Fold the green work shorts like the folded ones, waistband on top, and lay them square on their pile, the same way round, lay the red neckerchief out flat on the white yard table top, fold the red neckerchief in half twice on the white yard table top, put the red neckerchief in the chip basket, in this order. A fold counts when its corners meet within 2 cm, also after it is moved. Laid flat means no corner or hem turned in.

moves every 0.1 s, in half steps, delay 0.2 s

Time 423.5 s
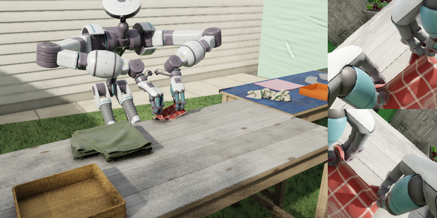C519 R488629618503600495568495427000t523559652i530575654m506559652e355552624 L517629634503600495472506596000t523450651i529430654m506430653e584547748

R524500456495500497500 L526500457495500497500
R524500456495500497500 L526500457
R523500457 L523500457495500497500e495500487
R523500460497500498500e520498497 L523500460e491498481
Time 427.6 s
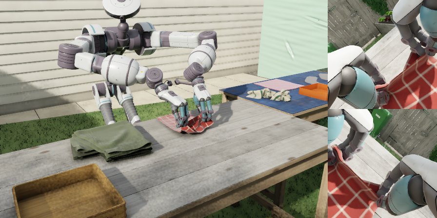C519 R517627569510598482567480428000t523559652i530575654m506558652e382554621 L546627586510598482472520594000t523450651i529430654m506430653e573551727

R524498466497500498500 L523496467497500500500e489504485
R524494463 L523496467496500499500e486504478
R524494463497500498500 L526494467497500498500
R524492463 L524494466497500498500
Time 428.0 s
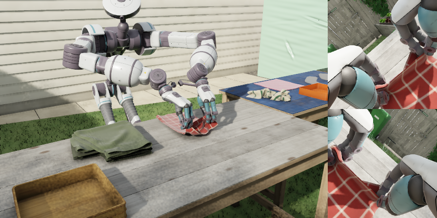C519 R521627562511598481567479429000t523559652i530575654m506558652e388554622 L550627579511597480473522594000t523450651i529430654m506430653e570551724

R524496463497502498500e534500504 L524494466497500498500
R527494462 L523494467
R525492464496500499500 L525492469497500498500
R524492466 L522492469
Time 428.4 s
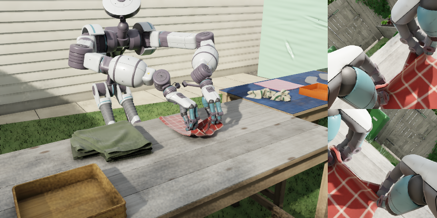C519 R526625554512597479566477429000t523559652i530575654m506558652e395555622 L555625572512597479473524593000t523450651i529430654m506430653e567552720

R519492467496500499500 L524492470
R520492468 L521490471497500498500e484500481
R519492469497500498500 L519492474e484498481
R519492474 L517492476e484500484
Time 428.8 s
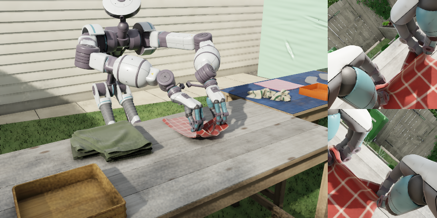C519 R531624547512597478566476429000t523559652i530575654m506558652e403555623 L560624566513597478473525593000t523450651i529430654m506430653e564553715

R515492476 L516492477e483498483
R513494478498502499500 L514494480498500499500
R512494479 L514492483
R509496484498500499500 L511496488498500499500
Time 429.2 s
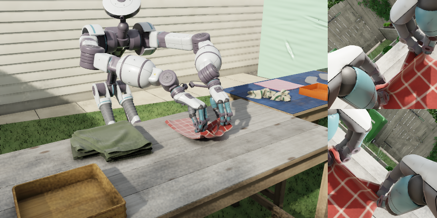C519 R535622542513597477566475430000t523559652i530575654m506558652e409556625 L563623561513596477473526593000t523450651i529430654m506430653e560553711

R506498492
hold
L500500500
R498498499
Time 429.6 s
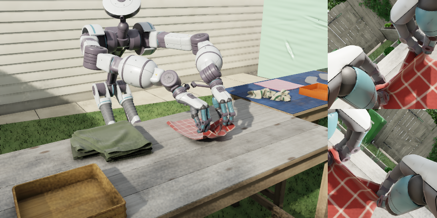C519 R537622539513596477566474430000t523559652i530575654m506558652e413557626 L565622559514596476473527593000t523450651i529430654m506430653e558553710

hold
hold
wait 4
R498498503 L499498504
R497496508498500499500e487488498 L497496508499500502500
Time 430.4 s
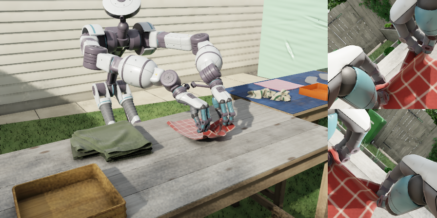C519 R536621539513596476566473430000t523559652i530575654m506558652e413557626 L565622559514596476473527593000t523450651i529430654m506430653e558553709

R494494513 L496494512
R493494517498500499500 L494494515498500499500
R492494521 L493494517498500499500
R491492523498500499500 L492496519498500499500
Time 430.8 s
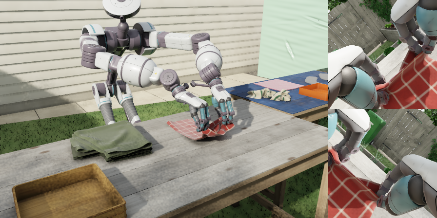C519 R536620541514596475566472430000t523559652i530575654m506558652e411555625 L564621560514596475473527592000t523450651i529430654m506430653e559553711

R490490525 L491494520
R489490529498500499500 L487494525498500499500
R487488532498500499500 L488492528
R485488536497500498500e466488493 L486492530497500498500e522490528
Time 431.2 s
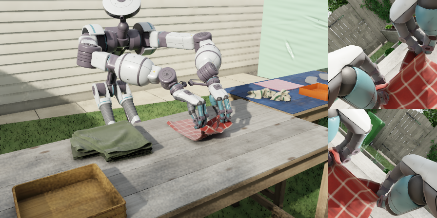C519 R534619546515596474566471430000t523559652i530575654m506558652e405554624 L562620564515596474473529592000t523450651i529430654m506430653e563552715

R483486537497500498500 L485490531e522486531
R481486541497502498500 L483490534497502498500e524492529
R479488547497502500500 L481490538496502499500e528498537
R479486551497502498500 L482492539496502499500e526496536
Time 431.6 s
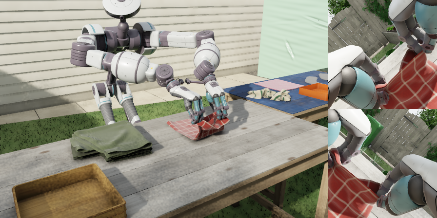C519 R531616553516595472565468431000t523559652i530575654m506558652e398552623 L559618570516595472474531591000t523450651i529430654m506430653e567550720

R477492553495502497500 L482494543497502498500
R476494554495502497500 L479496544495504497500
R472504556494502498500e460506498 L476504547493502495500
R472508561492502497500e457508499 L478512548492502497500
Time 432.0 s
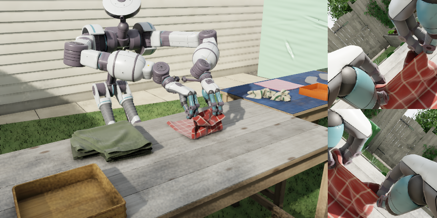C519 R526613562517593468563464431000t523559652i530575654m506558652e390551622 L556616578517593469476535590000t523450651i529430654m506430653e573549727

R473512562492502497500e458514500 L478512548492502497500
R473514562493502495500e463520501 L478516548492502497500
R474516558493500495500e464520502 L476516544492502494500
R475522553492502497500e472522502 L479522544493502495500
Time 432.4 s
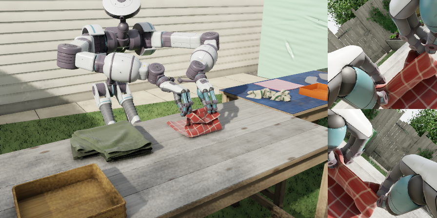C519 R521615574519591463561459432000t523559652i530575654m506558652e381554621 L551618588519591463478541589000t523450651i529430654m506430653e578553736

R477528550492502497500e479526502 L478524541493502495500
R479532547492502497500e483528503 L481528538492502497500
R480536542 L484530533494502498500
R483532537497502498500 L486528530494502498500
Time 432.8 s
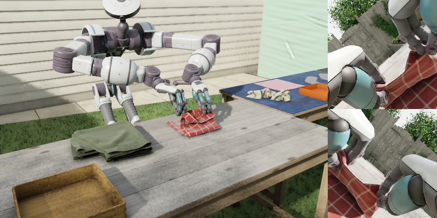C519 R516619585521588458559454434000t523559652i530575654m506558652e375558622 L547622596522588458481546587000t523450651i529430654m506430653e581558743

R487528532497502498500 L485526524497502498500
R488526528496502499500 L489524522497502498500
R489520522496500499500 L491518516
R489520519e496510502 L493518517498502499500
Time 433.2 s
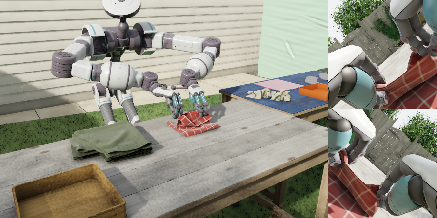C519 R513625592522586455557451434000t523559652i530575654m506558652e372564622 L544627602522586455482549585000t523450651i529430654m506430653e583564748

R491516516498502499500e497506500 L494516513498502499500
R494516515498502499500 L494516513e501508506
R497514510 L496512509498500499500e500506503
R497510508 L498508506e500504503
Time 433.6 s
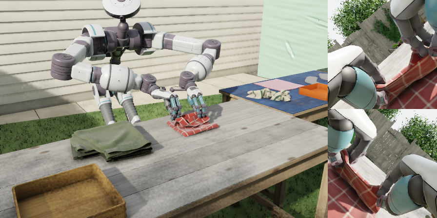C519 R511629596522585453556449435000t523559652i530575654m506558652e371567623 L543630605523585453484551585000t523450651i529430654m506430653e584567750

R495510507 L498510506e500506503
R497508505 L498506503e500504503
Le500502503
R500500500498500499500 L500502500
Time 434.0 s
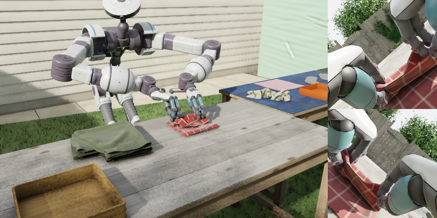C519 R510631597523585452556449435000t523559652i530575654m506558652e371569623 L542632606523585452484552584000t523450651i529430654m506430653e584569751

hold
hold
R500500500
hold
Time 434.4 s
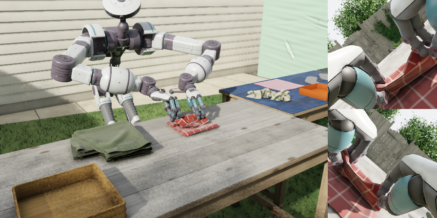C519 R510631597523585452556448435000t523559652i530575654m506558652e371569623 L542633606523585452484551584000t523450651i529430654m506430653e584569751

hold
R499500502 L499500502
R498502503 L498502503498502499500
R497502505 L497504508
R495504507 L495508511
R494504508 L492508514
R493506510 L491510516
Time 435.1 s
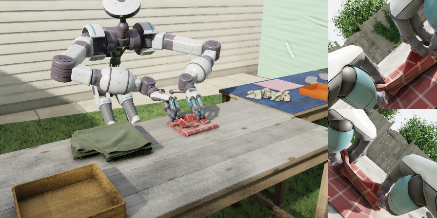C519 R509631598523585452556448435000t523559652i530575654m506558652e371569623 L541633607523585452485552584000t523450651i529430654m506430653e584570752

R493506510 L491508516
R493506510 L491510513e502500504
R495504507502502501500 L493508510
R498504503 L497508505
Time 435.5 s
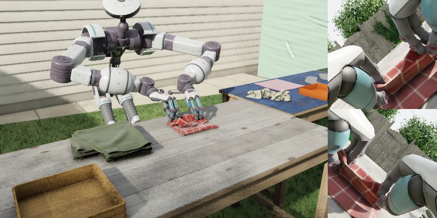C519 R508633600523585452556448435000t523559652i530575654m506558652e370570623 L540635610523584452485552584000t523450651i529430654m506430653e584571754

L500504500
hold
R500502500
L500502500
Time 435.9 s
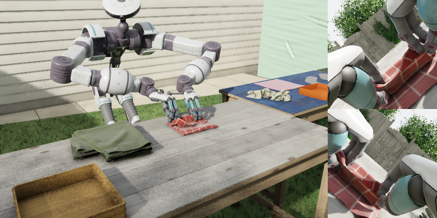C519 R508633600522585452556449435000t523559652i530575654m506558652e370571624 L539636611523584452485552584000t523450651i529430654m506430653e584572754

hold
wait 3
L500502500
hold
hold
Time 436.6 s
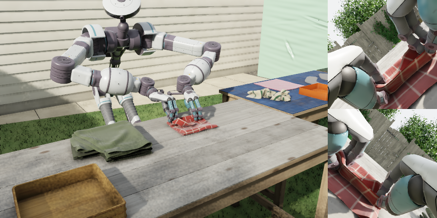C519 R508633600522585452556449435000t523559652i530575654m506558652e370571624 L539637611523584452485552584000t523450651i529430654m506430653e584572754

hold
hold
hold
L500502500
L500504500
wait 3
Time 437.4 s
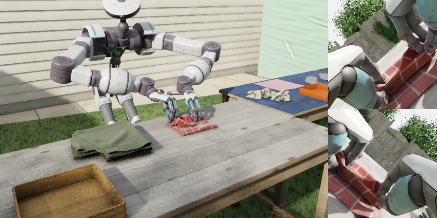C519 R508633600522585452556449435000t523559652i530575654m506558652e370571624 L539637611523584452485552584000t523450651i529430654m506430653e584572754

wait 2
R503500502 L504500501500502500500
R507500505 L509500501
R511500505 L512502501500502500500
R509500504498502499500 L512502501
R509500504e516498499 L512500501502502501500
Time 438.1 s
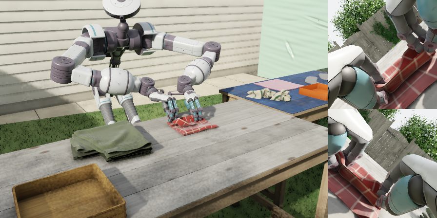C519 R508633601522585452556449435000t523559652i530575654m506558652e371571623 L540637611523584451486552584000t523450651i529430654m506430653e584572754

R509500504500502500500 L512500501502502501500
R510498503500502500500 L510502503500504500500
R509502504 L510502503
R508500503500502500500 L512500501500502500500
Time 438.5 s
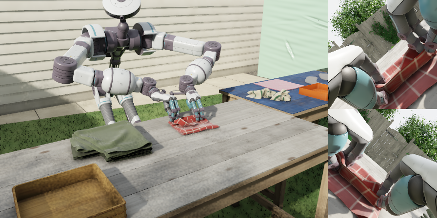C519 R510633602522585452555448434000t523559652i530575654m506558652e373571623 L542637611522585452486552585000t523450651i529430654m506430653e585571756

R508500503500502500500 L512502501
R509500504 L512502501500502500500
R509502504500502500500 L512502501500502500500
R509500504 L512502501500502500500
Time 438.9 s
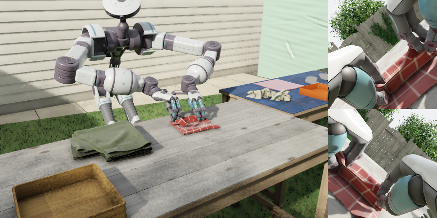C519 R512633602521585451554448433000t523559652i530575654m506558652e375572623 L544637612521585451488552585000t523450651i529430654m506430653e586571758

R509500504500502500500 L512502501500502500500
hold
hold
hold
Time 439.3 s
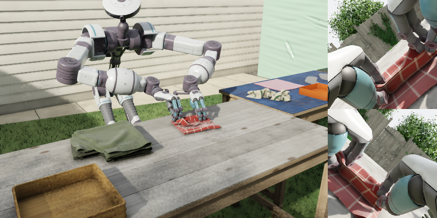C519 R513633603521585451553448433000t523559652i530575654m506558652e378573623 L546637612520585451489552585000t523450651i529430654m506430653e586571759

hold
R500500500
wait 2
R498500503 L497502505
R494500505500498500500 L493502510500498500500e500494497
R491500506500496500500 L488502514500496500500e502494501
